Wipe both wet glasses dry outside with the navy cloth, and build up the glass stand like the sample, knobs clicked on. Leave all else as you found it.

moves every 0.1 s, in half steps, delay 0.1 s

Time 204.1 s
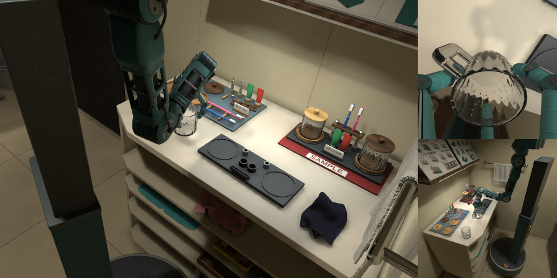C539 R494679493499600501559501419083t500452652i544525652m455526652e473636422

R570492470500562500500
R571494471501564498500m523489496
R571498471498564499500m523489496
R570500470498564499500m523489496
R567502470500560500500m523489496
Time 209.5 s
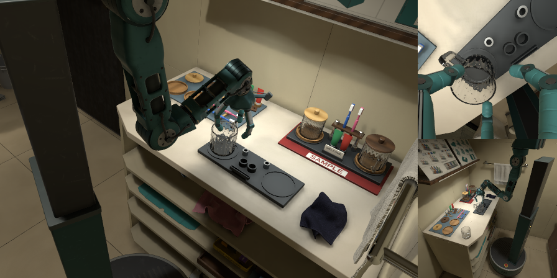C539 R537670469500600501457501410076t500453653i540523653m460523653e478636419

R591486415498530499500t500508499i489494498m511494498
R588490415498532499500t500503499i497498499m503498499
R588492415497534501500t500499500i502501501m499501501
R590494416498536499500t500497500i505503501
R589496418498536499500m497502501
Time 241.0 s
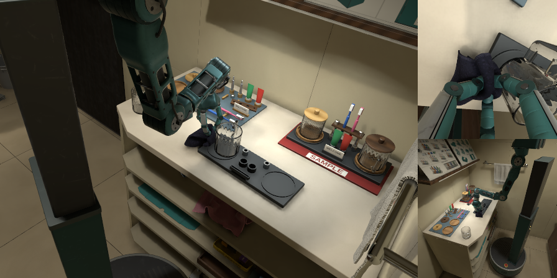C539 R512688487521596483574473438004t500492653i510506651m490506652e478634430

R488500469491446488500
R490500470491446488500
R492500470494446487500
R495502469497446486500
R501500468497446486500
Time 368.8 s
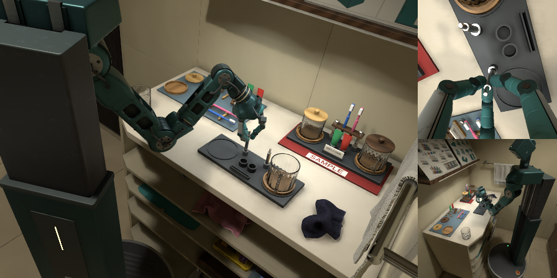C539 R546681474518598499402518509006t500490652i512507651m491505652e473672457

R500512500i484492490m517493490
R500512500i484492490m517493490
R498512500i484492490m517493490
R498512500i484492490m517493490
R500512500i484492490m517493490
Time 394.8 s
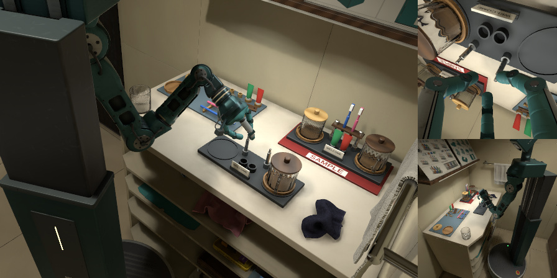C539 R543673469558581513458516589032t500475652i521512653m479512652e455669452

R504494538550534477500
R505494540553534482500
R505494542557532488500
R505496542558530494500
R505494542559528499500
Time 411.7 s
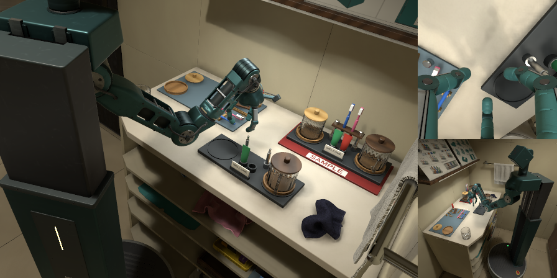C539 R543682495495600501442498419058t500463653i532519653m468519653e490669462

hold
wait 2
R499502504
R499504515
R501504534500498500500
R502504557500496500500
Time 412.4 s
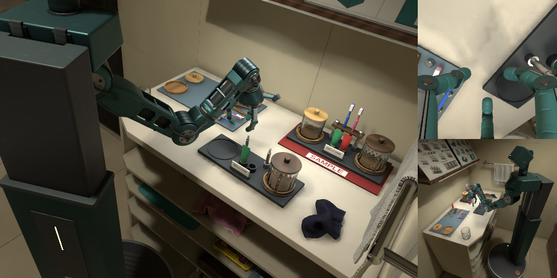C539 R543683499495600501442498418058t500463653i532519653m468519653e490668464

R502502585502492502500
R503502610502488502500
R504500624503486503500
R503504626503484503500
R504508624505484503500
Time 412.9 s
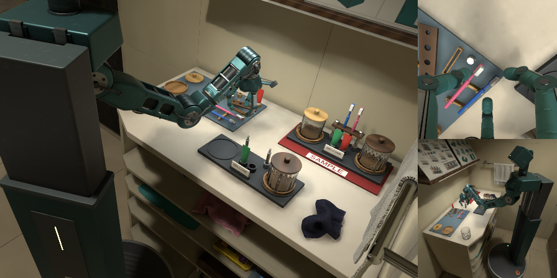C539 R544684526492600501451497413058t500463653i532519653m468519653e492657478

R504516620504484501500
R503526600504486501500
R502534575502488502500
R503532542
R502526518
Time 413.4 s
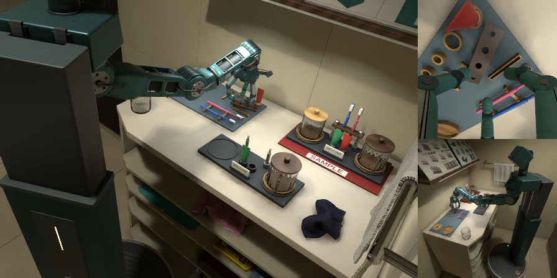C539 R545690549489599501462497408058t500463653i532519653m468519653e494641490

R501518504
R500510502502498500500
hold
hold
hold
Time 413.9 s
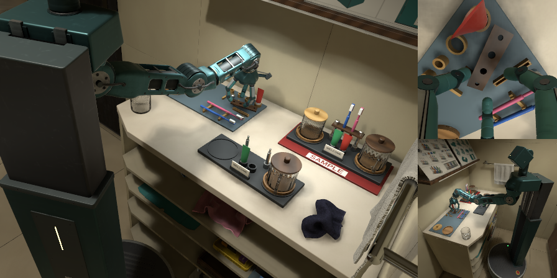C539 R545693550490599502462498407058t500463653i532519653m468519653e494641490

hold
R502508500
R504516499502502498500
R504522499
R502528498
R500522500
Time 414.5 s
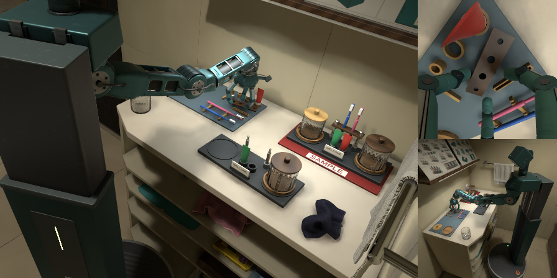C539 R546697549491600503461499408058t500463653i532519653m468519653e493642490

R500516500
hold
hold
Rt500503500i498499500m503498500
Rt500505500i496498500m505497500
Rt500505500
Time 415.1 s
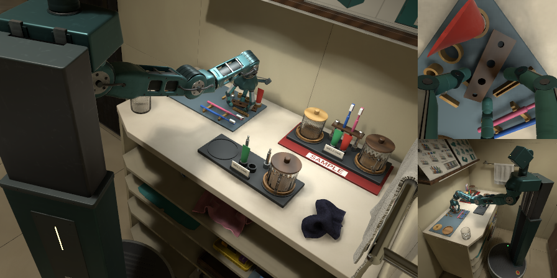C539 R546699549491600503461499408055t500464653i531518652m469518653e493642490

R498502500t500505500i496498500m505497500
Rt500505500i496498500m505497500
Rt500505500i496498500m505497500
Rt500500499m500500499
Rt500500499i496498500m499500499
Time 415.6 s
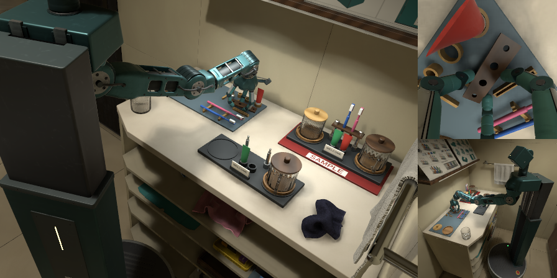C539 R546699549491600503461499408044t500469653i527515652m475515653e493642490

Ri496498500
Ri496498500
Rt500501500i499500500
Rt500506498i494497497m506496498
Rt500511497i488493495m512493496
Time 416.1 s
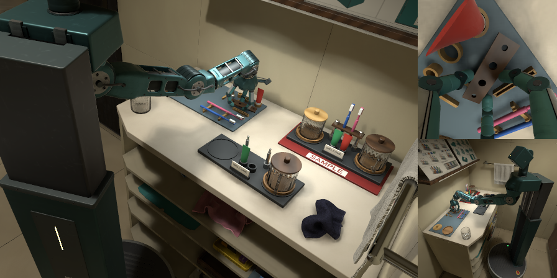C539 R546699549491600503461499408044t500468653i524514653m474515652e493642490

Rt500515495i484491493m516491494
Ri487492494m513492495
R500496500i490494496m509494496
R500488498i494495498m505496498
R501468496i495495498m503496498
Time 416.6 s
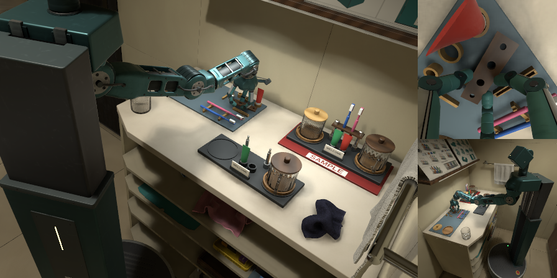C539 R546699549491600503461499408032t500467653i517510649m483510649e493642490

R501448487500502500500t500517494i495495497m503496498
R504430460500506498500i495494497m503495498
R504424432500510498500i496493497m503494498
R504430407500514498500i496493497m503494498
R503442393498516498500i497492497m502493498
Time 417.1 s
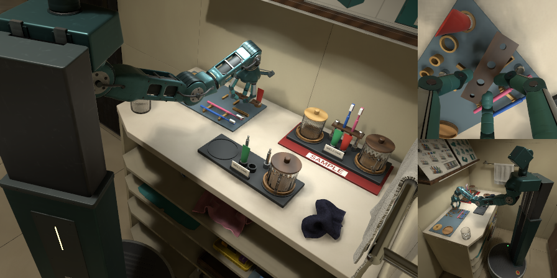C539 R546683540492600504457500410032t500467653i517510650m482510650e493650483

R504458385497516497500i497492497m502493498
R505468380497516497500i498491498m501492498
R506476378497518497500i498491498m501492499
R506482376497518497500i498491498m501492499
R506488376497518495500i498490498m500492499
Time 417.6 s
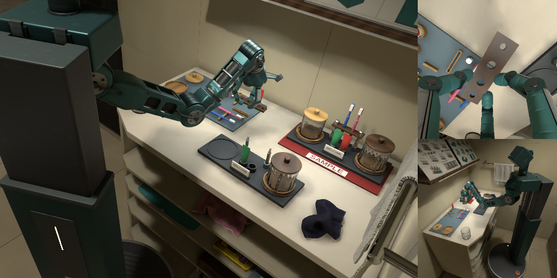C539 R548674509497600504444501417033t500467653i518510650m482510650e495661469

R506492376498518492500i499490498m500492498
R504498376498518492500t500517494i499490498m500491498
R504504378498518492500i499490497m500491498
R504508395496516499500i499490497m500491498
R505510419495512503500i499490497m499491498
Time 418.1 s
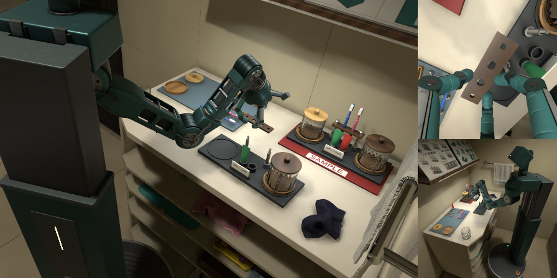C539 R549673478505600503431505428033t500467653i518510650m482511650e494668453

R503512448495506505500t500518493i499490498m499491498
R501512469497504505500i499490498m499491498
R501508485i499490498m500491499
R501506494i499490498m500491499
Ri499490498m500491499
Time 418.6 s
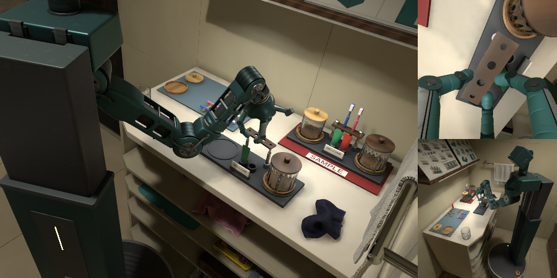C539 R549675467501600500428501431033t500468653i518510650m481511650e494669448

Ri498490498m500491499
Ri498490497m500491498
Ri498490497m500491498
R500500500i498490497m500491498
R500502500i499490498m500491498
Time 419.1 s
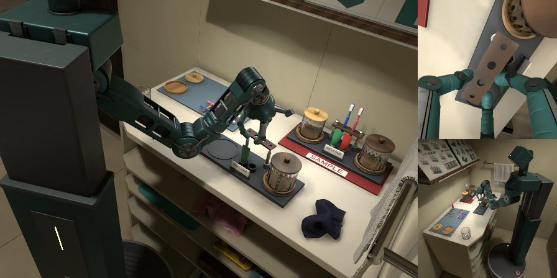C539 R549676467501600500428501431033t500468653i518510650m481511650e494669448

Ri499490498m500491498e494494499
Ri499490498m500491499e487488499
Ri498490498m500491499e485484499
R498500500i498490498m500491499e489488498
Ri498490497m500491498e494492499
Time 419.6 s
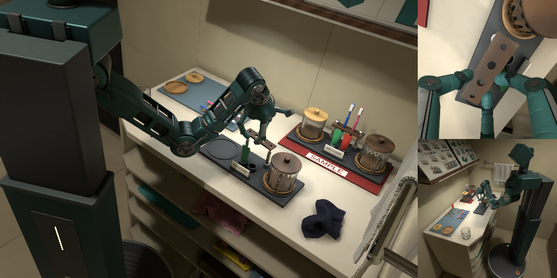C539 R549676467501600500428501431033t500468653i518510650m481511650e491667448

R500500500i498490497m500491498
Ri498490497m500491498
Ri499490498m500491499
Ri499490498m500491499
Ri499490498m500491499
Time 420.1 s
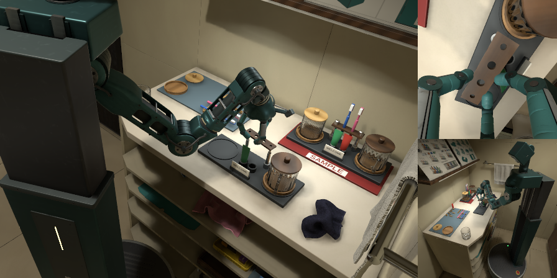C539 R549676467501600500428501431033t500468653i518510650m481511650e491666448

R500500500500498498500i498490497m500491498
R500500498501494496500i498490498m500491498
R498502498505492493500i498490498m500491498
R497506497504490491500i498490498m500491499
R497508497503492493500i498490497m500491498
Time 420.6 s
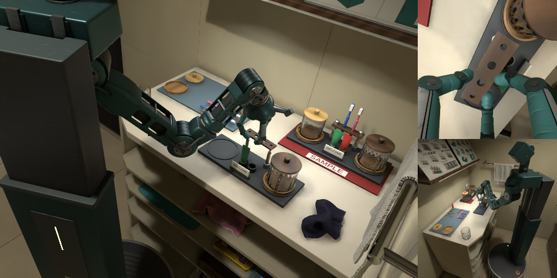C539 R549676467505600502431505428033t500468653i518510651m481511650e489668447

R500510498503496495500i498490497m500491498
R500510500502498498500i498490497m500491498
R500512500i498490498m500491499
R500512502i498490498m500491499
R500510500i498490498m500491499
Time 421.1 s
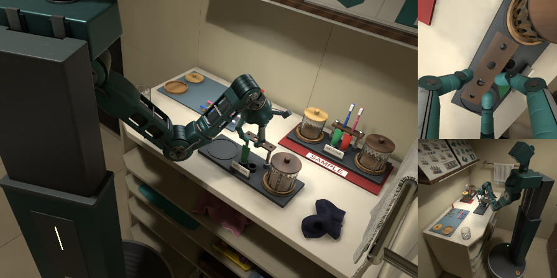C539 R549679466508600503433508426033t500468653i518510650m481511650e487670446

R498510500i498490497m500491498
R498510500i498490497m500491498
R500510500i498490497m500491498
R500510500i498490497m500491498
R500510500i498490497m500491498
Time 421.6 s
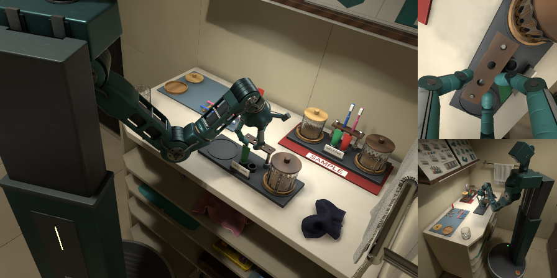C539 R549682466508600503433508426033t500468653i518510650m481511650e486672446

R500508500i498490498m500491499
R500504500i498490498m500491499
Ri498490498m500491499
Ri498490497m500491498
Ri498490497m500491498
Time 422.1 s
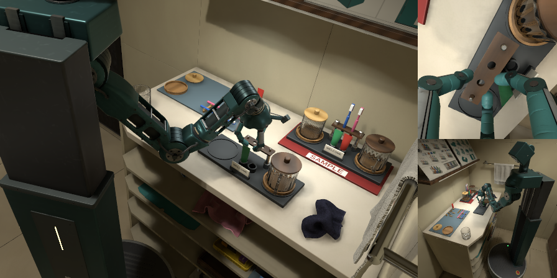C539 R549683466508600503433508426033t500468653i518510650m482511650e485672446

Rt500517494i497492498m501493499
Rt500508497i499496499m500496499
R500500500t500499500i500500501m500500501
R500498500i501501500m499501500
Rt500499500i502501500m498501500
R500492500t500499500i503501500m497502500
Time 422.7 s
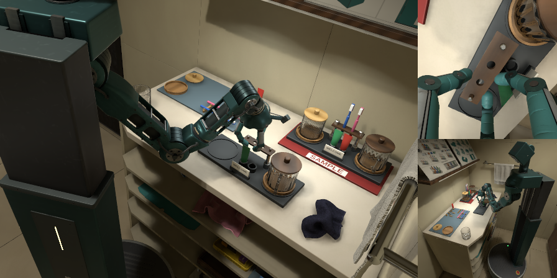C539 R549683466508600503433508426036t500465653i519511651m481511650e485672446

R500482500t500498499i504502500m496502500
R500476500t500492499i513508501m488507501
R500476500t500493500m488507502
R500482500t500497500i510506501
R500490502t500502500i505503501m495503501
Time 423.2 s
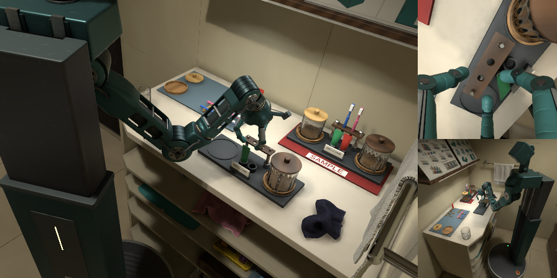C539 R549678466508600503433508426059t500458652i531518651m470518651e488670446

Rt500503500
hold
hold
R498500502t500505500i495497500m505497500
R498498509t500511500i490494500m510494500
R498494527500498500500t500512500i490494500
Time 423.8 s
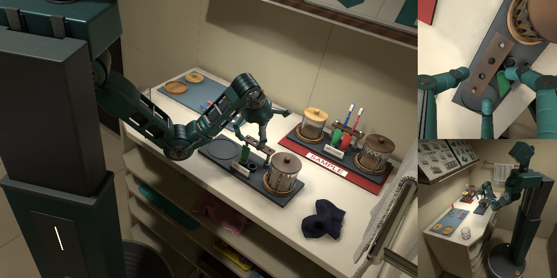C539 R549678467508600503433508426057t500463652i532518652m469518652e488670446

R495488552500496500500t500512500i490494500m510494500
R493484579500492498500t500502499i497498499m503498499
R490482605499486496500t500506498i491495497m508495497
R487482619499480496500t500503500i497498500m502499500
R486484626502478498500t500504499i496498499m504498499
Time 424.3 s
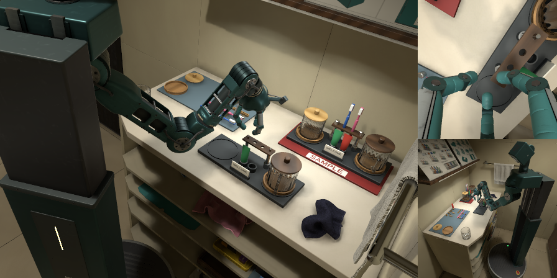C539 R547674486509600503439508421029t500476651i519511651m481511651e489666458

R488486623501474496500t500507498i492496497m508496497
R490490621501472496500t500499501i501501501m499501501
R488494621501472496500t500502500i496498499m503498499
R488496623503470495500t500497502i505503503m496503503
R488502623503468493500
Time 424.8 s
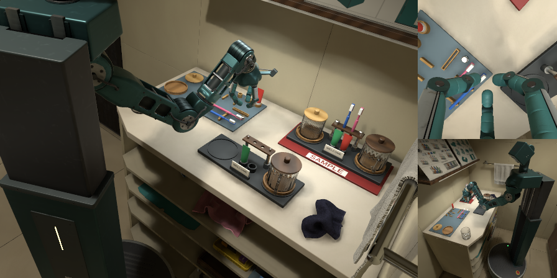C539 R545672515510599505458509410022t500479651i516509651m483510651e489660472

R488508621503468493500
R487516619503468495500
R489524619503468495500
R490538613503468495500
R490554605503470495500
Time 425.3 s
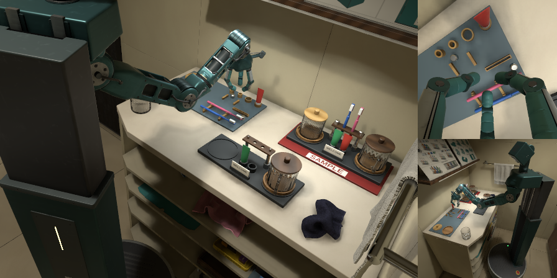C539 R541675550512599510488512401027t500478652i519511653m481511652e487648489

R494564583503476495500
R497566554503484495500
R499554525503492497500
R500538508
R500522502
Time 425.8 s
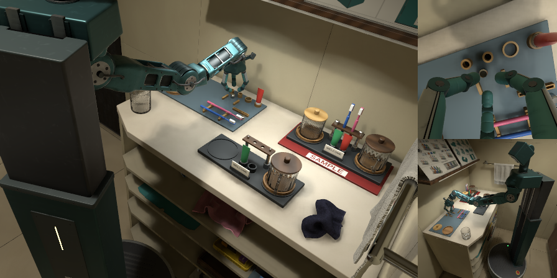C539 R540690566513598513504513401027t500478652i519511653m481511652e486642494

R502512500
R502506500
hold
R500500500
hold
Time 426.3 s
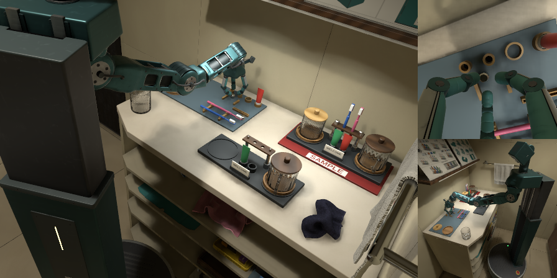C539 R540693566513598514504513401027t500478652i519511653m481511652e486642494

hold
R500496498
R499488494
R497470486
R494448475502500500500
R491426457503502497500
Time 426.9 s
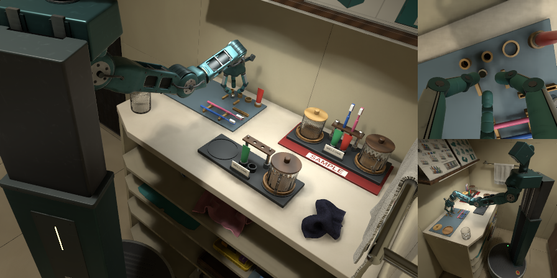C539 R540687563514598515504514401027t500478652i519511653m481511652e486645492

R487410439503504497500
R483408422505506495500
R478416411509508494500
R476430399510510492500
R474442391512512489500
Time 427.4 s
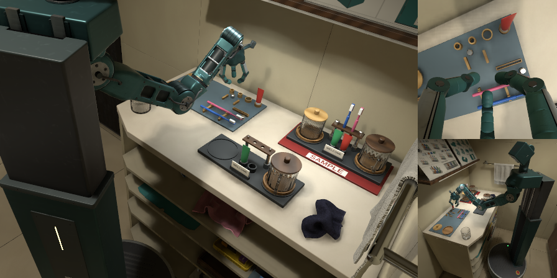C539 R535665543521596521500521402027t500478652i519511653m481511652e484657482

R473458385514514487500
R472472381515516484500
R472486379515518482500
R472500379515518482500
R474512391513516483500
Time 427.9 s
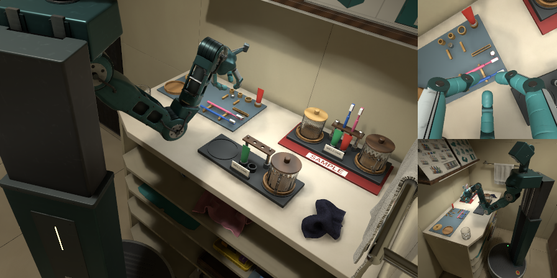C539 R528658513538587530490536407027t500478652i519511653m481511652e478673465

R478520411511514485500
R486522437508510488500
R492522463505506493500
R496516482
R501512494500502500500
